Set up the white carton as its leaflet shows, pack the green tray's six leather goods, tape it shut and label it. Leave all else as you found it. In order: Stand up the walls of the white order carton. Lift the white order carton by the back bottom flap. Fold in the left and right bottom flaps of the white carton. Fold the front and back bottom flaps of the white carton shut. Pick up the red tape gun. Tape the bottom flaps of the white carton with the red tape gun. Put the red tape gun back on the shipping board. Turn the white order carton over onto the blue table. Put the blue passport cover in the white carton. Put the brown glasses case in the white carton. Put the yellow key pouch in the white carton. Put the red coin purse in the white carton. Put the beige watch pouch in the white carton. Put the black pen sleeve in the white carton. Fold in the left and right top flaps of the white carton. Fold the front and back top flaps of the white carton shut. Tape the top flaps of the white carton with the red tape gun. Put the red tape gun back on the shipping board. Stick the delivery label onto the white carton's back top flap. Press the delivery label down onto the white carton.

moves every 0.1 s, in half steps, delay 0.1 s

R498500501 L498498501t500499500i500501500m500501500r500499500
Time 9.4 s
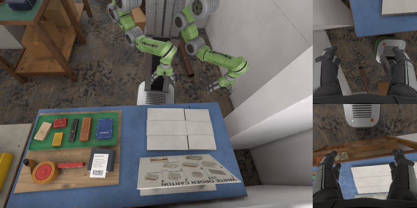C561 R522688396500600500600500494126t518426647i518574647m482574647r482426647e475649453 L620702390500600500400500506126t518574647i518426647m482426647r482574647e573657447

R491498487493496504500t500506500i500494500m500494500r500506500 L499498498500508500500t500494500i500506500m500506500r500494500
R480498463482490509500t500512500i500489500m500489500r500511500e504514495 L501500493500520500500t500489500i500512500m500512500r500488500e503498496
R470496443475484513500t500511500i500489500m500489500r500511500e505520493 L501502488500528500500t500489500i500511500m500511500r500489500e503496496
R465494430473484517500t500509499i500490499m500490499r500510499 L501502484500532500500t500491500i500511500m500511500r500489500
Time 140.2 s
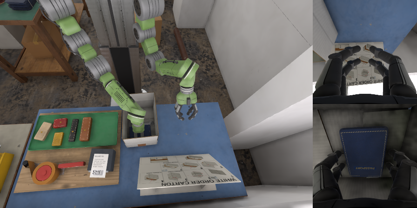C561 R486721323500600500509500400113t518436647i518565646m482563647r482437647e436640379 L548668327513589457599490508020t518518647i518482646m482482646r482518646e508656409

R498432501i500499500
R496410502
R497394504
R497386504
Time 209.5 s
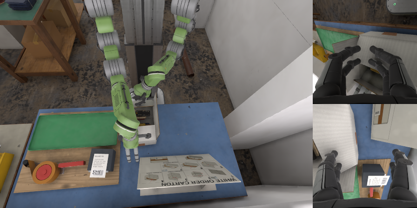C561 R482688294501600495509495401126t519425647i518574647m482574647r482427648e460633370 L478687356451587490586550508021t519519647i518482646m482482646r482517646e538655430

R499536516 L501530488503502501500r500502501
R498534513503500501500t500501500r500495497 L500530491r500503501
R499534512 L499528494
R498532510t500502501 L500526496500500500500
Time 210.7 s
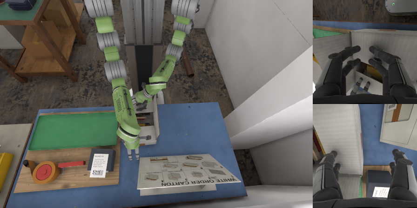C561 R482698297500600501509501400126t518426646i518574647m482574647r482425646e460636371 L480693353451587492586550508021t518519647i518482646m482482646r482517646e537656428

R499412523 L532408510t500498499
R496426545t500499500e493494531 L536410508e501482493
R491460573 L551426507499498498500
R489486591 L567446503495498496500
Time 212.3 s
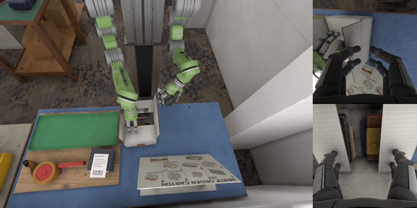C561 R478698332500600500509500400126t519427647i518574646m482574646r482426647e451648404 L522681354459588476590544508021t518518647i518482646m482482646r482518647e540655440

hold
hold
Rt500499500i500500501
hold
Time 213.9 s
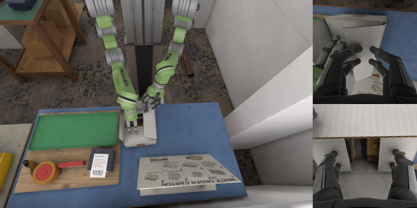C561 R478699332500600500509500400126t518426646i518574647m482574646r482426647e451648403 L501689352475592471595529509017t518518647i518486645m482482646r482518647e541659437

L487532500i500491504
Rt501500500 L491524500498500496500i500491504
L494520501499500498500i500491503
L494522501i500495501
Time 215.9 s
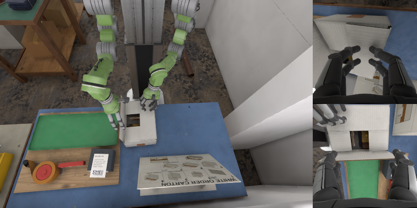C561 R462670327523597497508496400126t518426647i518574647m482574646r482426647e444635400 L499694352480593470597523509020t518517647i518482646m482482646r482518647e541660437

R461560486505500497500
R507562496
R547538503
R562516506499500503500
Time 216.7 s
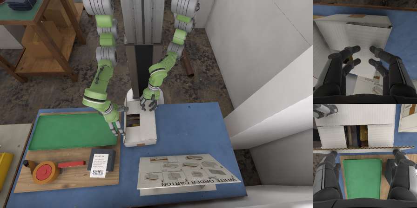C561 R465683324520598502508500400126t518425647i518575646m482574647r482426647e446640398 L498694351480593470597523509021t519518647i518482646m482482646r482518647e540660437

R538524503498500522500t502501500
R533530503500500521500t502502500
R529532503499500519500i500498501
R522534502498500514500t501503501i500497501 Lt500504502
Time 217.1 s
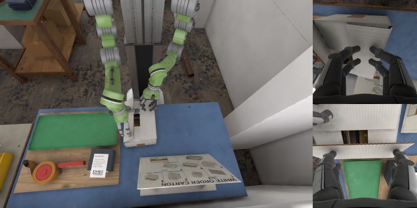C561 R471687325505600501508500400126t519424645i518576646m482574647r482426647e451641397 L498694352480593470597523509021t518518646i518482646m482482646r482518647e541660437

R517538502t500504502
R513540502499500503500 Lt500504503
R508538503t500505502i500496501
R505530502i500496502
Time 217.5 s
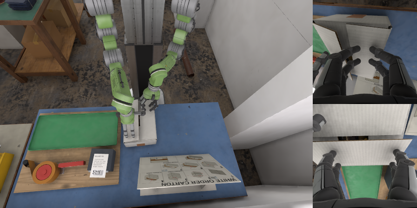C561 R475693325501600500508500400126t519424646i518576646m482574647r482426647e452644397 L499694352480593470597523509020t518518646i518482646m482482646r482518647e541660437

hold
Rt500505502i500495502 Lt501505502
hold
Rt499505502 Lt501505502
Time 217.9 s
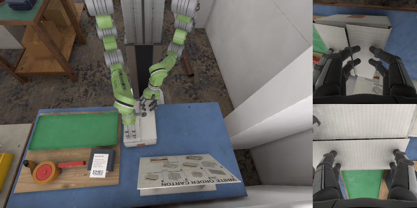C561 R476696325501600500508500400126t519425646i518575646m482574647r482426647e452645398 L499694352480593470597523509020t518518647i518482646m482482646r482518647e541660437

R497482499t499508501i500493501m500494500r500506500 L496492502t501511502i500495500m500494500r500506500e498508496
R497440499t500512500i500488500m500489500r500511500e500496500 L496452502t500519501i500489500m500489500r500511500e494494489
R498408501t500512500i500488500m500489500r500511500 L498414501t500526500i500484500m500485500r500516500
R501392502t500509500i500489500m500489500r500511500 L501394502t500519498i500480500m500483500r500518500
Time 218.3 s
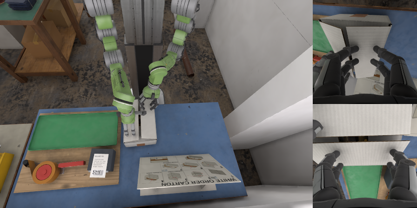C561 R475686325501600500508500400111t518436647i518563647m482564647r482436647e453642396 L498685351480593470597524509048t519536648i518473646m482472646r482528647e539658434

R500414504t500506500i500489500m500489500r500511500 L503414505t500512499i500478500m500482500r500518500
R499456503t500505500i500489500m500489500r500511500 L502456504m500485500r500515500
Rt500505500i500489500m500489500r500511500 Li500492500
Rt500507500i500489500m500489500r500511500
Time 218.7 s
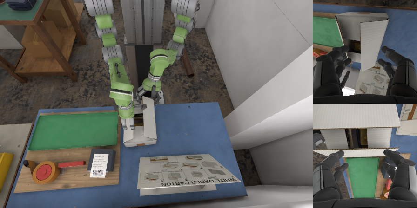C561 R476675325500600500508500400092t518444647i518552647m482552647r482448647e453635395 L498674352480593470597524509079t519548647i518453647m482455647r482545647e538654431

R498500501t500508500i500489500m500489500r500511500
Rt500509500i500489500m500489500r500511500
Rt500509500i500495500m500496500r500505500
Rt500509500i500495500m500495500r500505500e500484500
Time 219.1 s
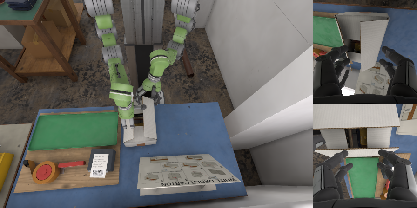C561 R475675325500600500508500400067t518455647i518538647m482539647r482462647e453635395 L498674351480593470597524509080t519548647i518452647m482453647r482548647e538653431

Rt500508500
Rt500505499i500490498m500490498r500510498 L499500503
Rt500518496i500472492m500472492r500528492 L499500503
Rt500503500i500498500m500498500r500502500 L499500503
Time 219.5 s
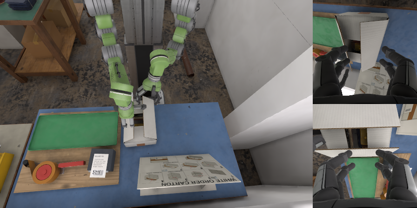C561 R475675325500600500508500400043t518467646i518526645m482526645r482474645e453634395 L498674352480593470597524509080t519548647i518452647m482452647r482548647e538654431

Rt500497501i500510502m500510502r500490502
Rm500515503
hold
R486492496500502500500 L504488498497502499500
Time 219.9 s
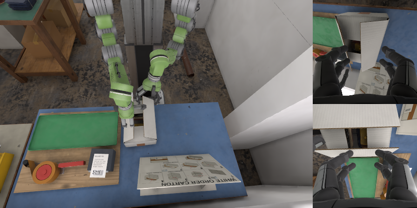C561 R475675325500600500508500400053t518465647i518534647m482534646r482466647e453634396 L498674352480593470597524509080t519548647i518452647m482452647r482548647e538654431

R464478483500506500500 L511470490495504498500
R436460468500510500500 L517448480491508496500
R414448457500512500500 L522432473487512493500
R401440450500514500500 L526422468485514492500
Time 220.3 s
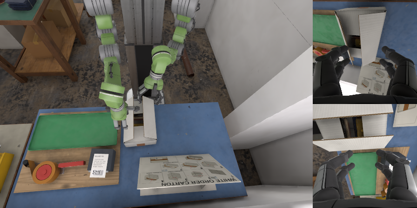C561 R463668319500600500502500400055t518464647i518535647m482535646r482465647e449629391 L502664348480592466598522502080t519548647i518452647m482452647r482548647e537650428

R399438449500514500500 L526418468485512492500
R397438450499514503500 L526416468485512492500
R400438451498516501500 L527418470485514492500
R400438451498516501500 L529418469485514492500
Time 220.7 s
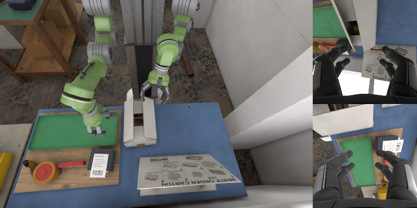C561 R444656308500600501492501400055t518464647i518535647m482535646r482465647e444620383 L506649341482589459598517492080t519548647i518452647m482452647r482548647e536645423

R401438450498514501500 L529418469485512492500
R401438450499514503500 L529418469483512493500
R401440450499516503500 L529420469483512493500
R401440450498516501500 L529420469485512492500
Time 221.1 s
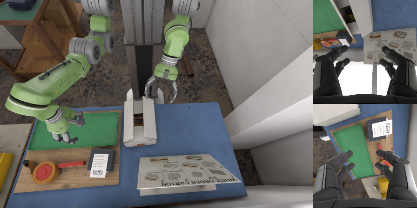C561 R423644297500600501481501402055t518464647i518535647m482535646r482465647e435607371 L513632334481585450598510480080t519548647i518452647m482452647r482548647e535638415

R400438451498514501500e445444438 L529418469484512490500e501464450
R411442454498512501500 L526424473485512492500
R427452464496512502500 L522438477488510495500
R452466478496508502500 L516458487492506497500
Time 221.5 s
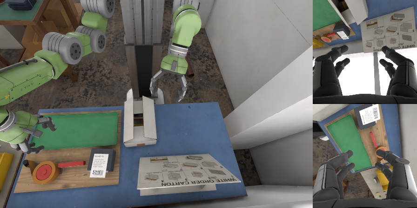C561 R403632287501600501471502404055t518464647i518535647m482535646r482465647e423593359 L518615326481580443596502471080t519548647i518452647m482452647r482548647e536630406

R482484491 L508480498495502498500
hold
hold
hold
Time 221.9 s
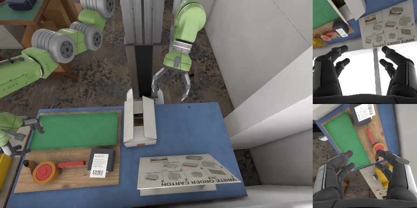C561 R398629284500600500469500405055t518464647i518535647m482535646r482465647e420588355 L519611325482579441595500469080t519548647i518452647m482452647r482548647e536627404

hold
hold
R504502503 L503500501
hold
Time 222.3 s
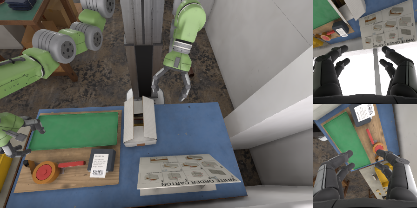C561 R398629284500600500469500405055t518464647i518535647m482535646r482465647e420589355 L519612325482579441595500470080t519548647i518452647m482452647r482548647e536627404

hold
hold
B499498502
R504498503 B497492506
R502498504 B494483513
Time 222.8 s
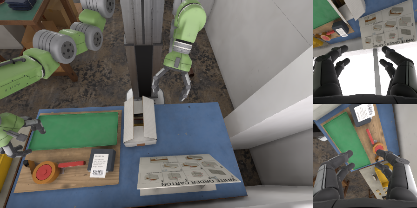C561 R399629284500600500469500405055t518464647i518535647m482535646r482465647e419589355 L520612325482579441595500470080t519548647i518452647m482452647r482548647e535627404

B491473519
B488464525
B485457531
B484451536
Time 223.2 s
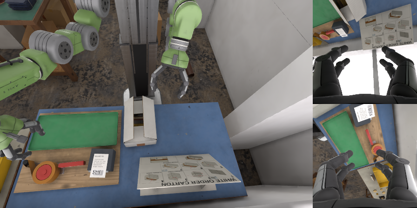C561 R398629282500600500475500403055t518464647i518535647m482535646r482465647e412589354 L516612330485579440597500476080t519548647i518452647m482452647r482548647e524627411

B482446539
B481443541
B481441543
B482441543
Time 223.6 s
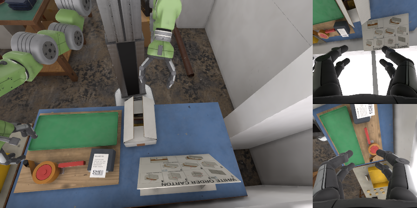C561 R394629278500600500487500401055t518464647i518535647m482535646r482465647e400589350 L505612340492579439599500487080t519548647i518452647m482452647r482548647e505627421

B481442543
B481444541
L502500504 B483448538
B485453534
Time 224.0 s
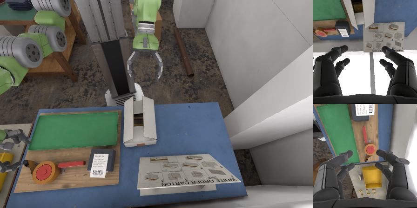C561 R391629273500600500498500400055t518464647i518535647m482535646r482465647e391589347 L495612347499579439600500498080t519548647i518452647m482452647r482548647e489627427

B487460529
B489468524
B492477517
B495485511
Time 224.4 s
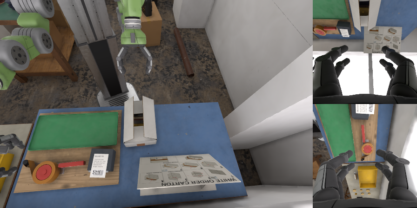C561 R389629268500600500508500400055t518464647i518535647m482535646r482465647e382589342 L485612352505579439600499508080t519548647i518452647m482452647r482548647e471627431

hold
hold
hold
hold
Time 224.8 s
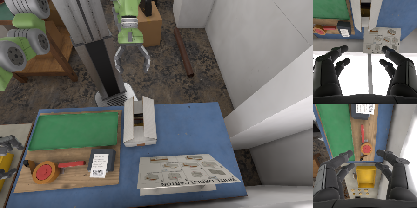C561 R390629268500600500509500400055t518464647i518535647m482535646r482465647e381589342 L485612352506579439600500509080t519548647i518452647m482452647r482548647e470627432

hold
hold
hold
hold
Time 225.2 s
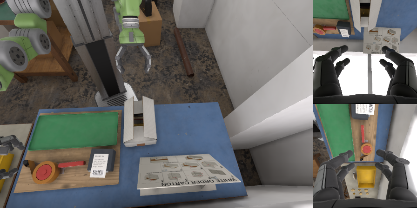C561 R389629268500600500509500400055t518464647i518535647m482535646r482465647e381589342 L485612353506579439600500509080t519548647i518452647m482452647r482548647e470627432

hold
hold
R503498505
R500504504 L500504504
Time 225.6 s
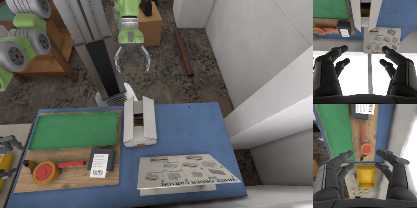C561 R389629268500600500509500400055t518464647i518535647m482535646r482465647e381589342 L485612352506579439600500509080t519548647i518452647m482452647r482548647e469627432

R498512505e501514497 L499512503e501514497
R498522505e501524497 L499522503e503524496
R500530504e501532497 L500530504e501532497
R502538504e501538497 L502538504e501540497
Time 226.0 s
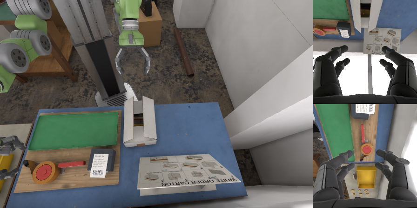C561 R389633268500600500509500400055t518464647i518535647m482535646r482465647e381594342 L484615353506579439600500509080t519548647i518452647m482452647r482548647e469631432

R502544504e501546497 L502546504e501548497
R502546504e501548497 L502548504e501550497
R500548504e501548497 L500548504e502550499
R500546504e501548497 L500548504e501548497
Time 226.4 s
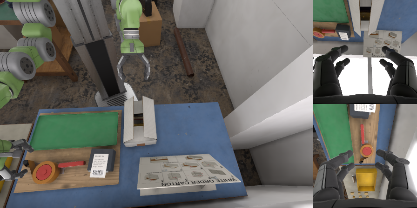C561 R390642268500600500509500400055t518464647i518535647m482535646r482465647e381601342 L485624353506579439600500509080t519548647i518452647m482452647r482548647e469639432

R500542504e501546497 L499544503e501546497
R500540504e501544497 L501542502e501542497
R500538504e501540497 L502540504e501540497
R500536504e501538497 L502538504e501540497
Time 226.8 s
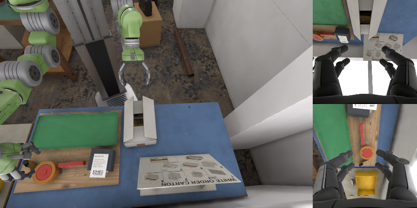C561 R389653268500600500509500400055t518464647i518535647m482535646r482465647e381613342 L485635352506579439600500509080t519548647i518452647m482452647r482548647e469651432

R500536504e501538497 L502536504e501538497
R500536504e501538497 L500536504e501538497
R500536504e501538497 L500538504e501538497
R502536504e501538497 L499538503e501538497
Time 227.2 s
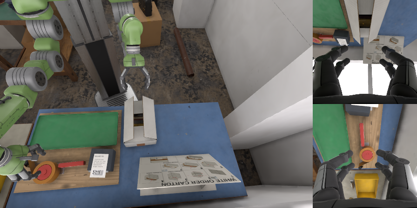C561 R389661268500600500509500400055t518464647i518535647m482535646r482465647e381621342 L485643353506579439600500509080t519548647i518452647m482452647r482548647e469659432

R502536504e501538497 L501536502e501538497
R502536504e501538497 L501536502e501538497
R500536504e501538497 L502536504e501538497
R500534504e501538497 L500536504e501538497
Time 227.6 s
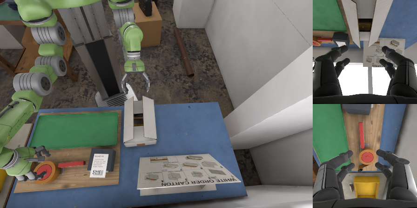C561 R389668268500600500509500400055t518464647i518535647m482535646r482465647e381628342 L485651352506579439600500509080t519548647i518452647m482452647r482548647e469665432

R500534504e501536497 L500536504e501538497
R500534504e501536497 L501534502e501536497
R500532504e501534497 L501532502e501534497
R500530504e501532497 L502532504e501534497
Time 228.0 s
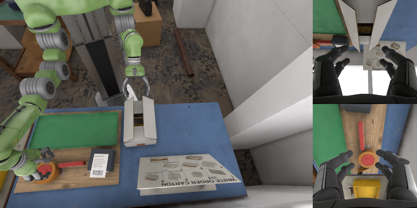C561 R389677268500600500509500400055t518464647i518535647m482535646r482465647e381637342 L485659352506579439600500509080t519548647i518452647m482452647r482548647e469675432

R502530504e501532497 L500532504e501534497
R502532504e501534497 L500532504e501534497
R500532504e501534497 L499532503e501534497
R500532504e501534497 L501534502e501534497
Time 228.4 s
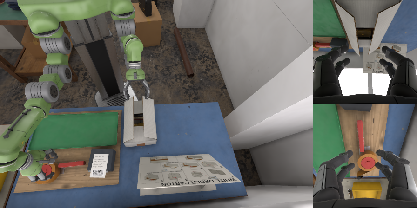C561 R390684268500600500509500400055t518464647i518535647m482535646r482465647e381644342 L485666353506579439600500509080t519548647i518452647m482452647r482548647e469682432

R499530503e501534497 L501532502e501534497
R502530504e501532497 L502532504e501532497
R502530504e501530497 L502530504e501532497
R500526504e501528497 L500526504e503530496
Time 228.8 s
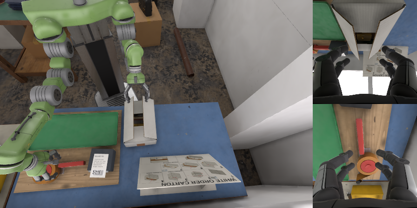C561 R389690268500600500509500400055t518464647i518535647m482535646r482465647e381650342 L485673353506579439600500509080t519548647i518452647m482452647r482548647e469688432

R500518504e500524496 L499518503e502522495
R499506503e502512495 L499508503e502512495
Re501502497 Le502502499
Re501500497 Le502500499
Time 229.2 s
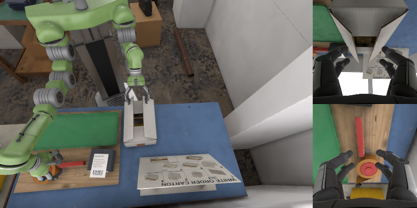C561 R389695268500600500509500400055t518464647i518535647m482535646r482465647e381654341 L484677353506579439600500509080t519548647i518452647m482452647r482548647e470692431

Re501502497 Le501502497
hold
R502498504
R502510508 L502512508
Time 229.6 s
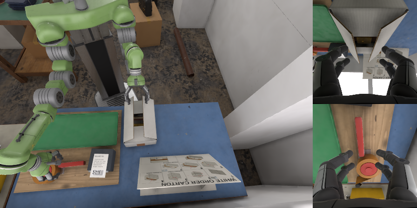C561 R389695268500600500509500400055t518464647i518535647m482535646r482465647e381654341 L484677353506579439600500509080t519548647i518452647m482452647r482548647e470692431

R502526512500498500500 L502528517
R502542517500496500500 L501538520
R502548517 L501544515501502502500
R500550513500498500500 L500544509503502501500
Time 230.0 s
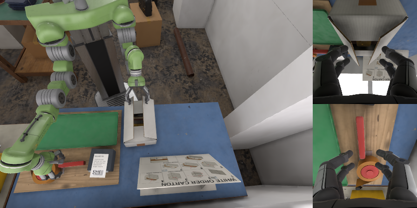C561 R390700269500600500510500401055t518464647i518535647m482535646r482465647e381659343 L485682355506579439600500509080t519548647i518452647m482452647r482548647e469697434

R501546506 L502542504
R501544502 L501540502503500501500
R501542502 L503542501504500500500i500502500
R501534502 L503540501504500500500
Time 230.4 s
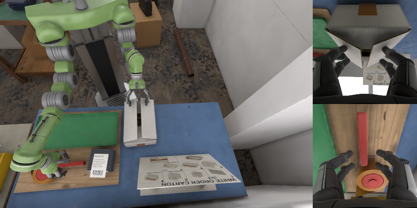C561 R390711271500600500511500401055t518464647i518535647m482535646r482465647e381669345 L484690356505580440600500509082t518548647i518450646m482452647r482548647e469704437

R502530504 L500538500i500502501
R501518502 L503530501
L503520501
Li500499501
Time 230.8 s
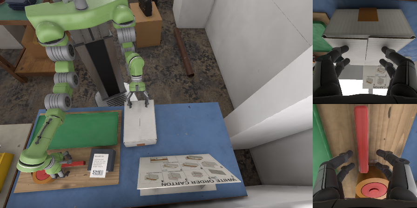C561 R389717271500600500511500401055t518464647i518535647m482535646r482465647e381673345 L484694356505580440600501509078t518547647i518453646m482452647r482548647e468706437

Lt501502500
Li500498501
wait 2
R501496502 Li500497502
hold
Lt501503500
